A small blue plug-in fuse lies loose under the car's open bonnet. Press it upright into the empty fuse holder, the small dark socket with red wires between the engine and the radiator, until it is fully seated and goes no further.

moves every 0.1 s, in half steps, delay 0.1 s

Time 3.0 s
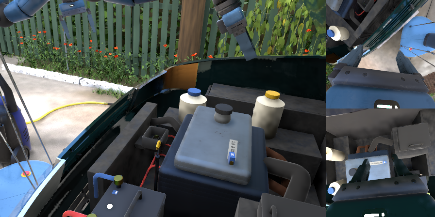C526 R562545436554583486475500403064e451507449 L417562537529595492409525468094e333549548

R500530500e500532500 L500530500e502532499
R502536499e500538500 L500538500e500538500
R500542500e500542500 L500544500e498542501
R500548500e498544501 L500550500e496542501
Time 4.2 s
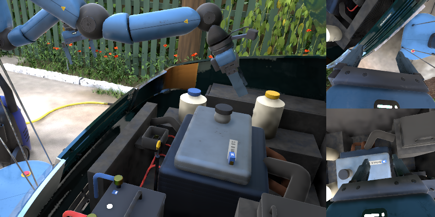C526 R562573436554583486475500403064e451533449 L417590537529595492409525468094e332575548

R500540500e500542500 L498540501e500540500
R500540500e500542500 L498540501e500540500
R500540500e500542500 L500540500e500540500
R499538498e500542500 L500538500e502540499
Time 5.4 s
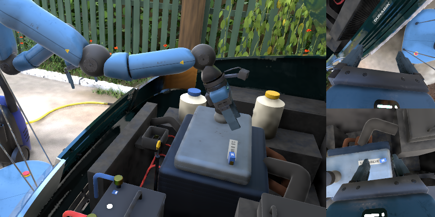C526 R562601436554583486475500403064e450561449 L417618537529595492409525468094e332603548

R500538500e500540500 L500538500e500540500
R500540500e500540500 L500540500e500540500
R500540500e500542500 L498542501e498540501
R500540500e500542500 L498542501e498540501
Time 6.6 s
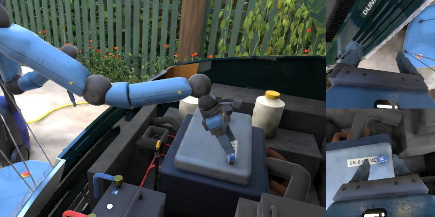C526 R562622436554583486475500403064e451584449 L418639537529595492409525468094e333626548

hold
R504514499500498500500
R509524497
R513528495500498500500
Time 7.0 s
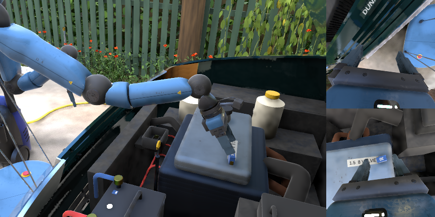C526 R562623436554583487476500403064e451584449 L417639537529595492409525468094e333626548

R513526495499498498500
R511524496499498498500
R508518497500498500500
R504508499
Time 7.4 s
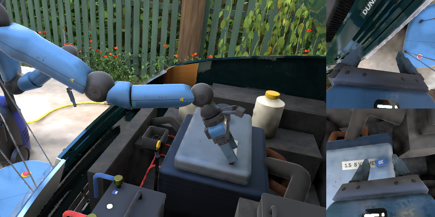C526 R565630435555583487477500403064e453580448 L418639537529595492409525468094e333626548

hold
hold
R500500500500500500460
R500500500500500500460
R500500500500500500460
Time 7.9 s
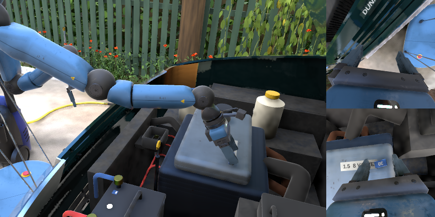C526 R566631434555583487478500402064e454579448 L417640537529595492409525468094e333626548

hold
hold
R500498500500500500460
R500498500500500500462
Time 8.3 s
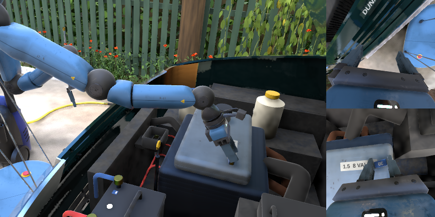C526 R566631434555583487478500402034e454579448 L417640537529595492409525468094e333626548

hold
R499498503
R498488513
R496478525
R493468534
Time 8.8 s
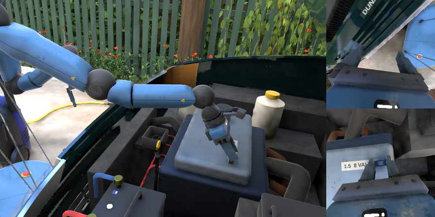C526 R566630436555583488478500402033e454579448 L418640537529595492409525468094e333626548

R493462539
R495468534
R497480520
R498490511
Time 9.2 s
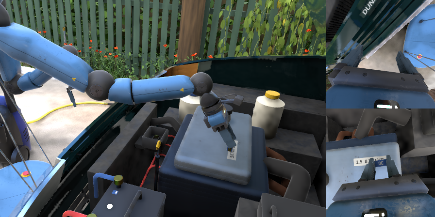C526 R564622443555583487478500402033e453581452 L417640537529595492409525468094e333626548

hold
hold
hold
R483500512
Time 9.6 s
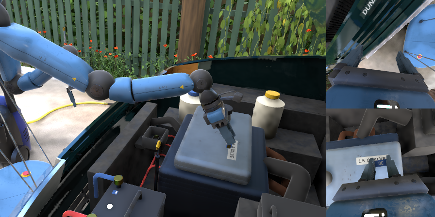C526 R564621445555583487478500402033e452581453 L418640537529595492409525468094e333626548

R463500528
R444500544500502500500
R430500553
R424502559500504500500
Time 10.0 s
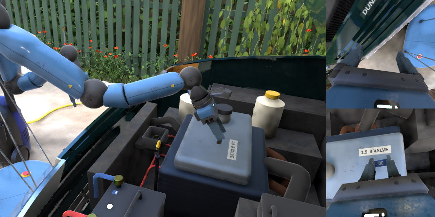C526 R555621452555583487477500403033e446590456 L418640537529595492409525468094e333626548

R422502562
R421502563500502500500
R421502563500502500500
R420502561501504502500
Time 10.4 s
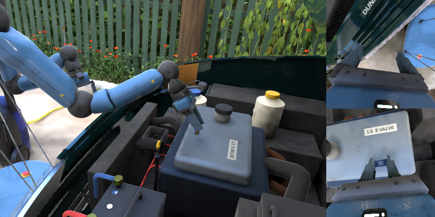C526 R537622466555582486475500403033e434604462 L418640537529595492409525468094e333626548

R422504560
R422512562500502500500
R422520562500504500500
R426528559
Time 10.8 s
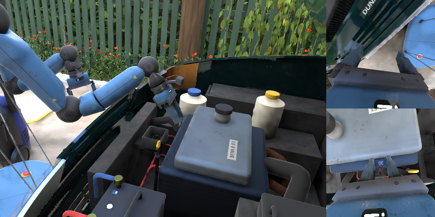C526 R519624479555582485473501404033e421612467 L417640537529595492409525468094e333626548

R427536558501502502500
R427542558500502500500
R429542556500504500500
R434540552
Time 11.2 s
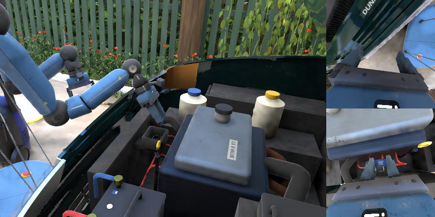C526 R503632492554582484471500404033e408618470 L417640537529595492409525468094e333626548

R440536547
R455528535500502500500
R470518524
R485508512
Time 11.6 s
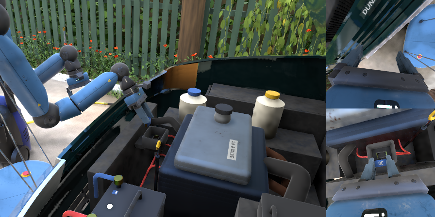C526 R491639501554582483469500405033e399622470 L417640537529595492409525468094e333626548

hold
R500500500
hold
R504500499
R516506492
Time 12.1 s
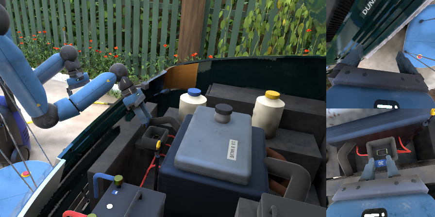C526 R490640502554582483469501405033e398622470 L417640537529595492409525468094e333626548

R533516486499498503500
R544524482
R548528479500498500500
R533534484
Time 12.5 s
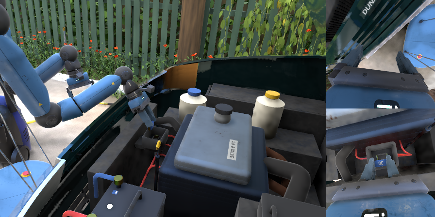C526 R497643500553583483470499405033e401621471 L417640537529595492409525468094e333626548

R514536493 L499498498
R504530499
R500522500
R501512504
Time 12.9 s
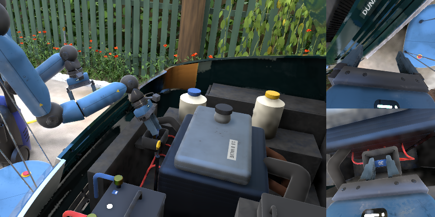C526 R501650498553583483471500404033e402621470 L417639536529595492409525468094e333626548

R500504506
R501500502
R500502500
R499502498
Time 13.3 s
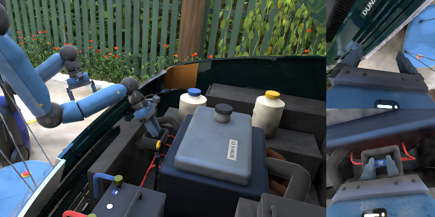C526 R502652498553583483471499404033e402621470 L417639536529595492409525468094e333626548

hold
hold
hold
L500500500
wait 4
R498502501
R496504501
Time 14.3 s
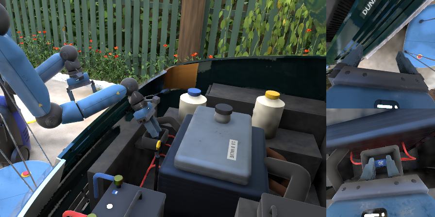C526 R501653498554583483471500404033e402621469 L418639537529595492409525468094e333626548

R494502502
hold
R500502500
R500504500
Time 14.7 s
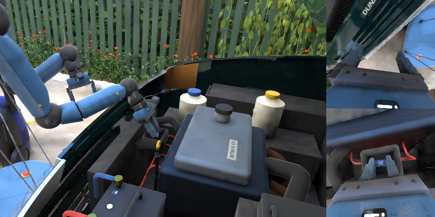C526 R501653498554582483471500404033e401621469 L418639537529595492409525468094e333626548

R500508500
R498512501
R498518501
R497522499
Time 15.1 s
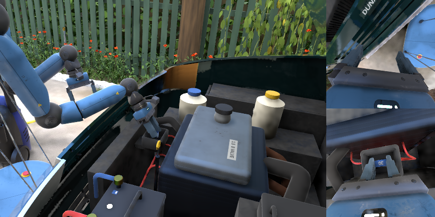C526 R501653498554582483471500404033e401621469 L417639537529595492409525468094e333626548

R497524499
R499526498
R499526498
R497526499
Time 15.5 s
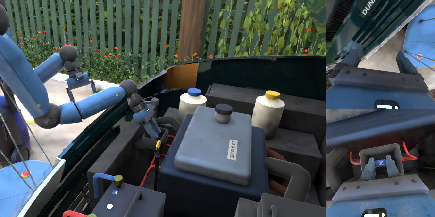C526 R501655498555582483471500404033e401621469 L417639537529595492409525468094e333626548

R497528499
R497534499
R497538499
R502504499501500502500
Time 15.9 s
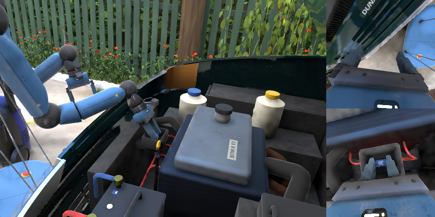C526 R501655498555582483471500404033e401621469 L417639537529595492409525468094e333626548

hold
hold
R500504500
hold
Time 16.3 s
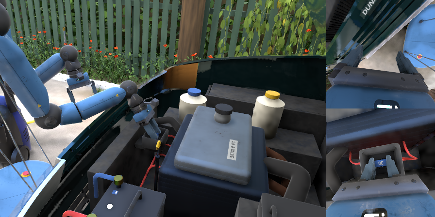C526 R501655498555582483471500404033e401621469 L418640537529595492409525468094e333626548

hold
R497500499499498504500
R497496499
R497494499
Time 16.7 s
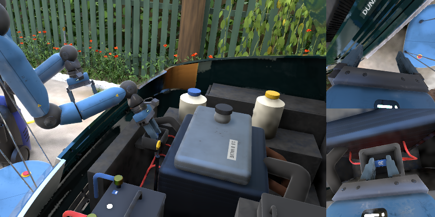C526 R501655498554582484471500404033e401621469 L418639537529595492409525468094e333626548

hold
hold
R498498501500500500500
hold
hold
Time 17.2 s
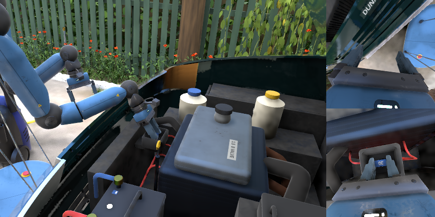C526 R501655498554583484471500404033e401621469 L418639537529595492409525468094e333626548

hold
R500498500
hold
hold
hold
R500498500500500500511
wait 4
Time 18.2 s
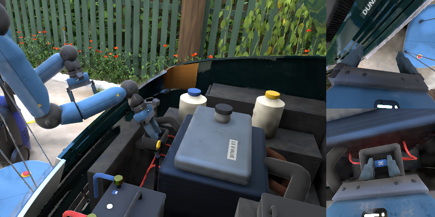C526 R501655498554583484471500404043e401621469 L418639537529595492409525468094e333626548

hold
R498496501
R494480500
R490462502500500500536
R486452503
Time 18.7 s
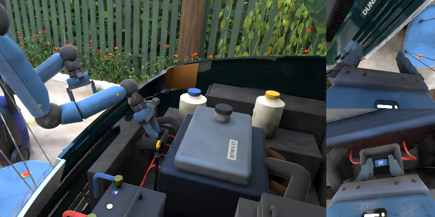C526 R501653498554583484471500404044e401621469 L418639537529595492409525468094e333626548

R482446504
R476436509
R472428510
R471430508
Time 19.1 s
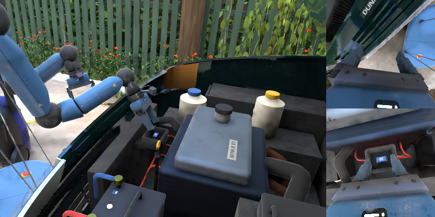C526 R497641499554583484471500404062e401621470 L418639537529595492409525468094e333626548

R473440508
R481456507
R489470504
R494486502
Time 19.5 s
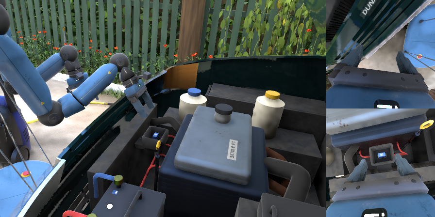C526 R491628501554583484471500404080e402620473 L417639537529595492409525468094e333626548

R498496501
hold
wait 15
R501500502
hold
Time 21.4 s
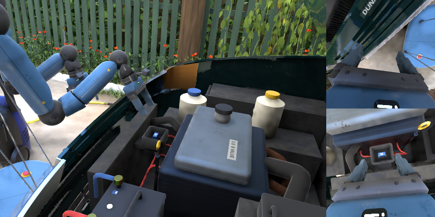C526 R490626501554583484471500404080e403620473 L417639537529595492409525468094e333626548

done
